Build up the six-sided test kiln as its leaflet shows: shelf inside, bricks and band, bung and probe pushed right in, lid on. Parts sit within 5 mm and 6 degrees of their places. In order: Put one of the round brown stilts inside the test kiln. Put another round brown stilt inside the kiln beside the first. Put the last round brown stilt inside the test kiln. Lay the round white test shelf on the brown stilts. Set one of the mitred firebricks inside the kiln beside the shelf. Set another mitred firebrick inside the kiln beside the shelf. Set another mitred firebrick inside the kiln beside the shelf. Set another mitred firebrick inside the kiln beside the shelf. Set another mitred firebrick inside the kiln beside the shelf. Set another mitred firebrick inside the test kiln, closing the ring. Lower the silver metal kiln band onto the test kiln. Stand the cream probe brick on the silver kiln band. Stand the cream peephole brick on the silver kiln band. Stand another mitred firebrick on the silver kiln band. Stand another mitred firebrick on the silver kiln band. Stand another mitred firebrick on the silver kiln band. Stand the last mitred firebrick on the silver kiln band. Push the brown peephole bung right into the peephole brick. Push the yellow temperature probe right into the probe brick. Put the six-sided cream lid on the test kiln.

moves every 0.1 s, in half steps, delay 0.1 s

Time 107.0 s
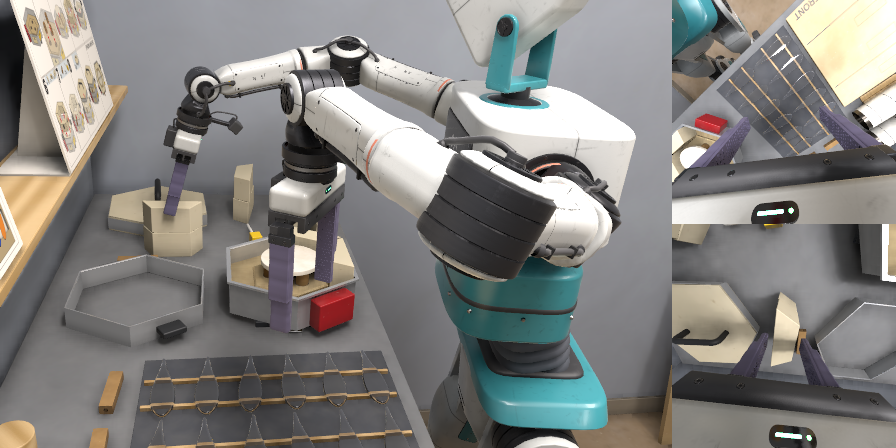C524 R421629561475597497513500401044e509551586 L496604432500600500464500407128e532543365

R500500500500500500460
R500500500500500500490
R500500500500500500490
R500500500500500500490
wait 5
R503490501
R510478498
R527462491500494500500
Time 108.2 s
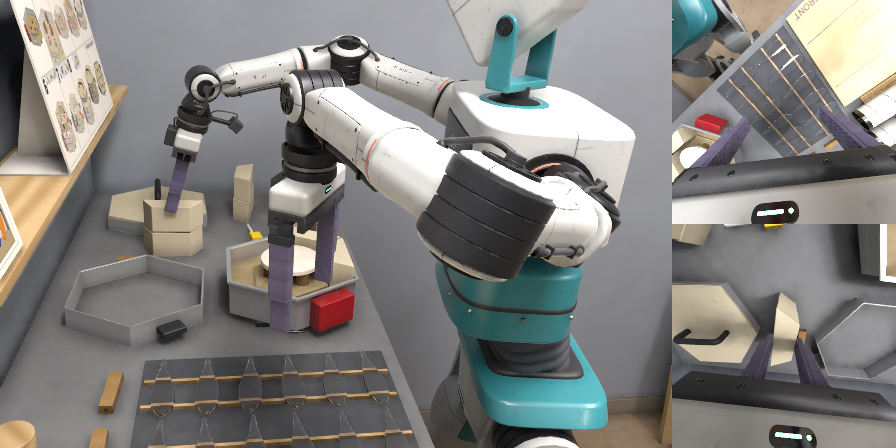C524 R422627561474597497513500401040e510550587 L496604432500600500464500407128e532543365

R548456481500486500500
R573464468499478498500
R594478456499470498500
R605484449499466498500e548476543
R606484449499466498500
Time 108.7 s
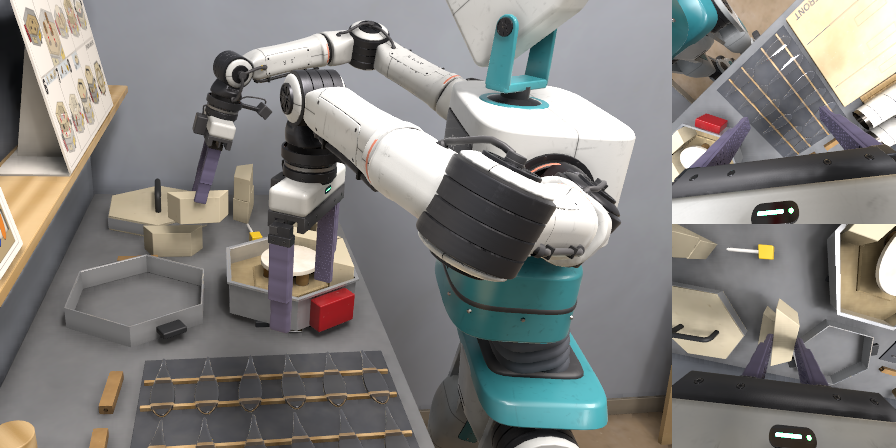C524 R443619552475597492534501406040e522543598 L496604432500600500464500407128e532543365

R607484450499466496500
R602486453499466496500
R589488458499470498500
R574488464500474500500
R552492475499482498500e516494509
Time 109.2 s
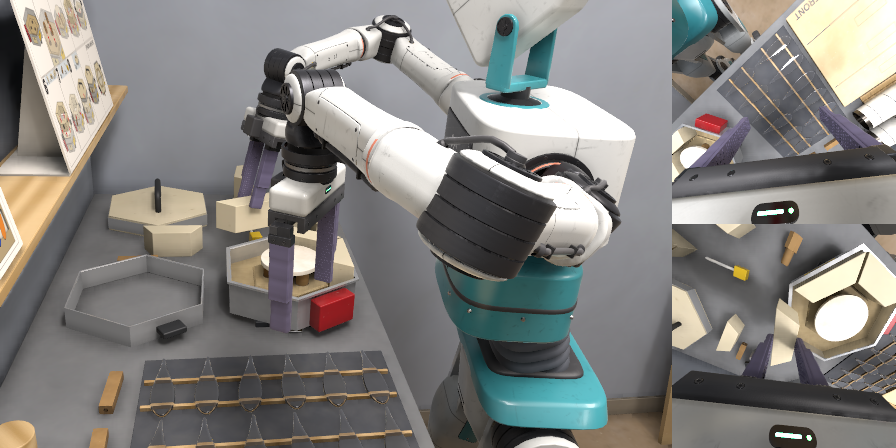C524 R469615540479597485560501420040e532541606 L496604432500600500464500407128e532543365

R531496485499490498500
R514498492
hold
hold
hold
R499510498
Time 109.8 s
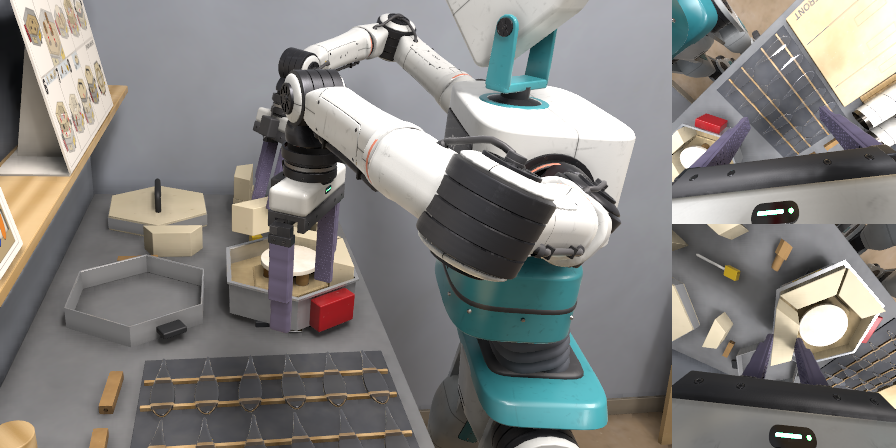C524 R473615538480597484563500423040e533541607 L496604432500600500464500407128e532543365

R499520498500498500500
R499532498
R499540498
R500542500
R500542500
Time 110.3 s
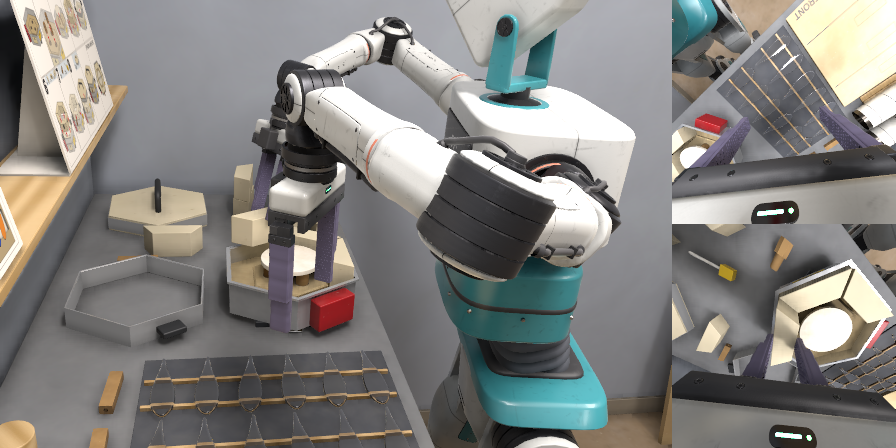C524 R473623537481597484564500423040e531544607 L496604432500600500464500407128e532543365

R500538500
R500532500
R500524500
R501514502e497500497
R501506502e499496498
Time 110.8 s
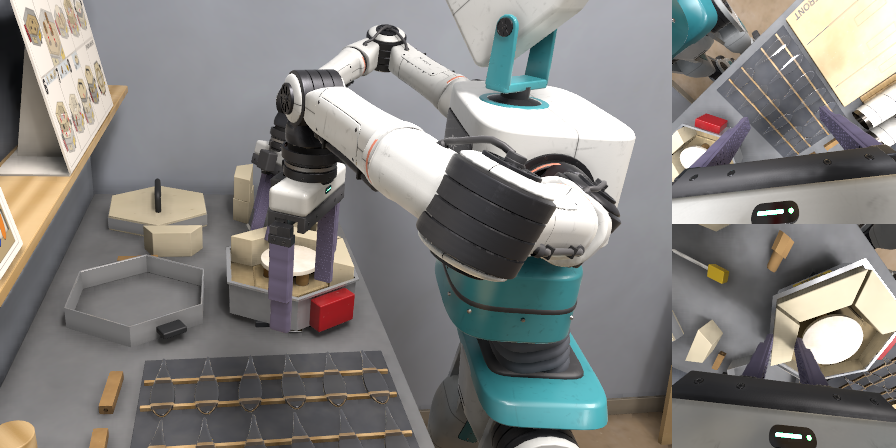C524 R473632537481597484564500423040e529546606 L496604432500600500464500407128e532543365

R500500500
hold
hold
R500500500500500500510
R500500500500500500508
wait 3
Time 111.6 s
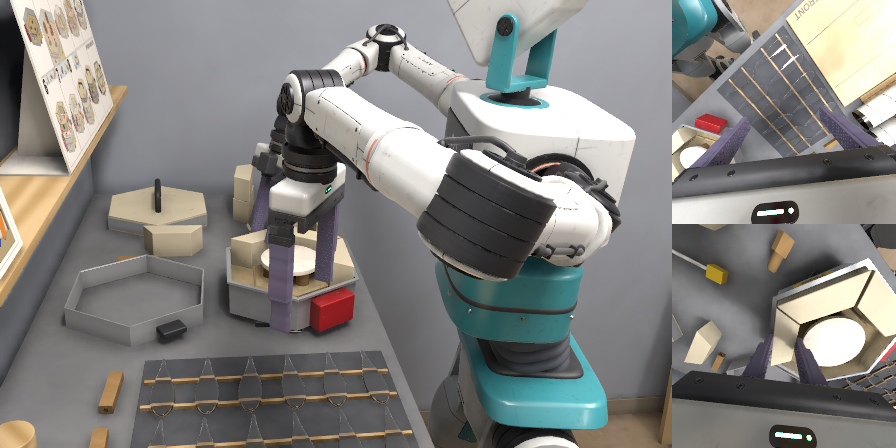C524 R473632538480597484564500423050e529546606 L496604432500600500464500407128e532543365

hold
R500494500
R500482500
R496468512502496499500
R491456536504488499500
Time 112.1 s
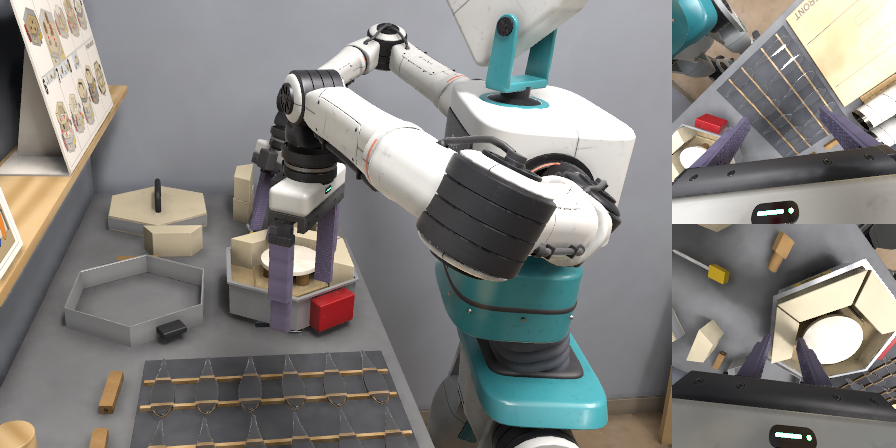C524 R472628539481597484565501424048e530545607 L496604432500600500464500407128e532543365

R483462565508480499511
R475480594510470498500
R472496613511464496500e525514520
R472502619513462495500e519510514
R472498617514462497500e510510509
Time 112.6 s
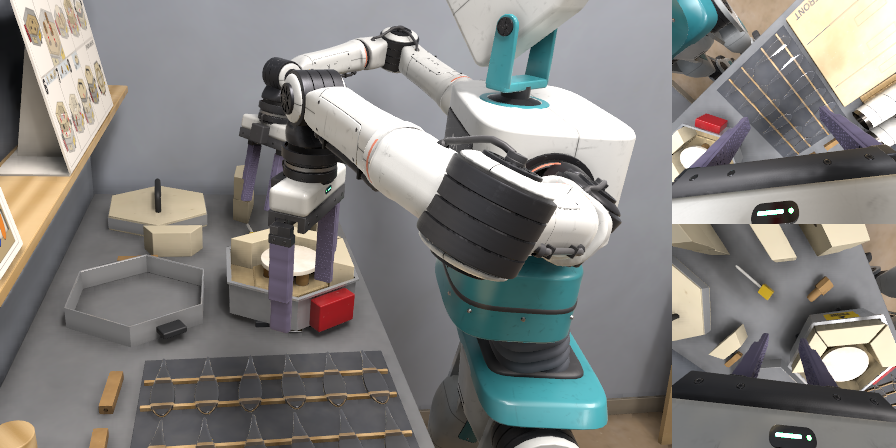C524 R466623564487598488584505445059e538548612 L496604432500600500464500407128e532543365

R472498617514462497500e504510505
R470500618511460496500e495504498
R470500618511460496500
R470498618513462495500
R470498618513462495500
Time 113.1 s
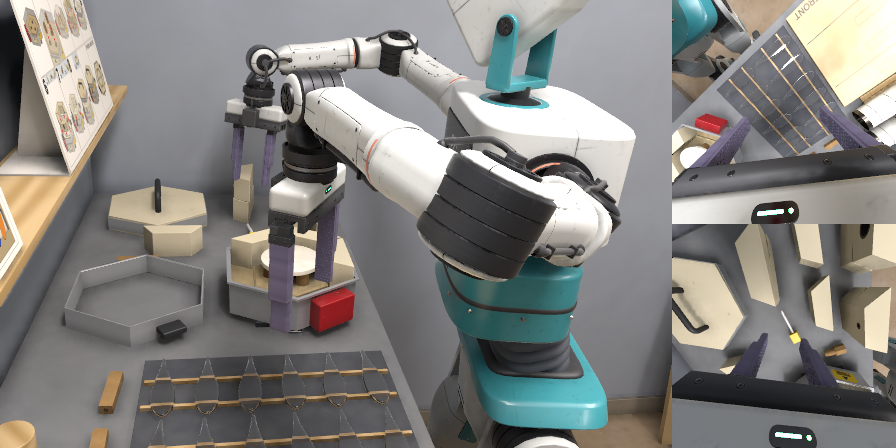C524 R458622597494600494598504480059e536550612 L496604432500600500464500407128e532543365

R470498609510464494500
R475498594509468494500
R480498573507476497500
R486500546506484498500
R490500523
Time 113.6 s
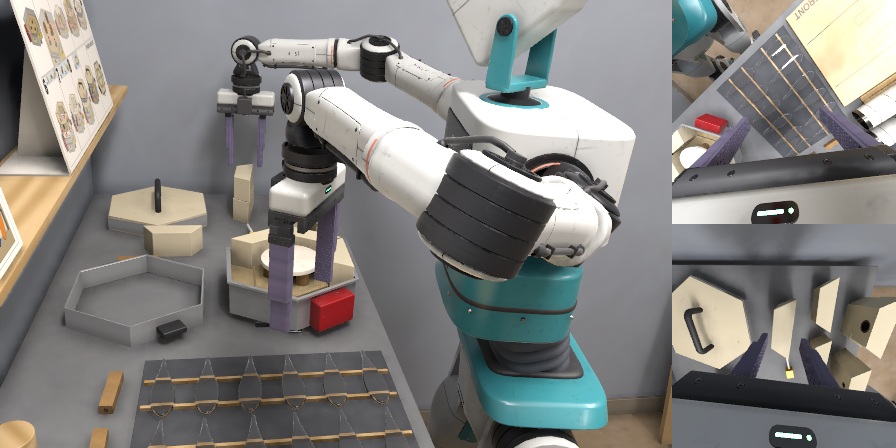C524 R452622619500600499600500505059e526553605 L496604432500600500464500407128e532543365

R495500509503496501500
R499500503
hold
hold
R498508501
